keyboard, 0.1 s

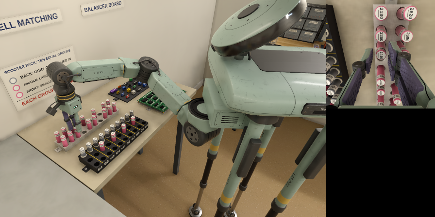R -346 591 644, 1 100 0, -84 1 55, 27. Base. Camera 668, 2 60 80, 100 -4 0

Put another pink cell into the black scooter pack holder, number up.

> d1 f2 w1 x14
